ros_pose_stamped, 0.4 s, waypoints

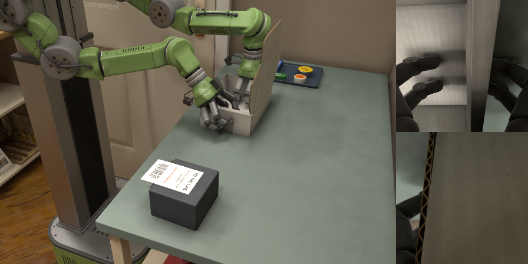R 523 -62 27, 68 -6 -73, 9 100 1, 16, tips 19 -17 127, 18 16 127, -18 12 125, -18 -15 127. L 519 147 1, 1 -2 -100, 9 100 -2, 52, tips 18 32 131, 18 -35 131, -18 -34 131, -18 32 131. Base. Camera 775 -932 597, -31 77 -55, 93 38 0
right_pose: {position: {x: 0.5230, y: -0.0618, z: 0.0273}, orientation: {x: 0.044, y: 0.930, z: -0.013, w: 0.364}}
right_gripper: {position: 0.0163}
right_thumb: {thumb_x: 0.0185, thumb_y: -0.0168, thumb_z: 0.1275}
right_index: {index_x: 0.0184, index_y: 0.0155, index_z: 0.1270}
right_middle: {middle_x: -0.0184, middle_y: 0.0123, middle_z: 0.1248}
right_ring: {ring_x: -0.0184, ring_y: -0.0146, ring_z: 0.1274}
left_pose: {position: {x: 0.5194, y: 0.1472, z: 0.0006}, orientation: {x: 0.044, y: 0.999, z: -0.010, w: 0.005}}
left_gripper: {position: 0.0516}
left_thumb: {thumb_x: 0.0180, thumb_y: 0.0325, thumb_z: 0.1309}
left_index: {index_x: 0.0184, index_y: -0.0352, index_z: 0.1307}
left_middle: {middle_x: -0.0184, middle_y: -0.0338, middle_z: 0.1310}
left_ring: {ring_x: -0.0184, ring_y: 0.0321, ring_z: 0.1311}
base: {forward: 0.0000, left: 0.0000, turn_left: 0.000}

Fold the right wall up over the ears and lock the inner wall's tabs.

right_pose: {position: {x: 0.5251, y: -0.0642, z: 0.0041}, orientation: {x: 0.044, y: 0.927, z: -0.014, w: 0.371}}
right_gripper: {position: 0.0089}
right_thumb: {thumb_x: 0.0187, thumb_y: -0.0149, thumb_z: 0.1268}
right_index: {index_x: 0.0184, index_y: 0.0089, index_z: 0.1248}
right_middle: {middle_x: -0.0184, middle_y: 0.0106, middle_z: 0.1256}
right_ring: {ring_x: -0.0184, ring_y: -0.0096, ring_z: 0.1250}
left_pose: {position: {x: 0.5141, y: 0.1480, z: -0.0137}, orientation: {x: 0.046, y: 0.999, z: 0.002, w: 0.001}}
left_gripper: {position: 0.0565}
left_thumb: {thumb_x: 0.0179, thumb_y: 0.0317, thumb_z: 0.1312}
left_index: {index_x: 0.0184, index_y: -0.0388, index_z: 0.1368}
left_middle: {middle_x: -0.0184, middle_y: -0.0367, middle_z: 0.1340}
left_ring: {ring_x: -0.0184, ring_y: 0.0321, ring_z: 0.1306}
base: {forward: -0.0001, left: -0.0002, turn_left: -0.001}
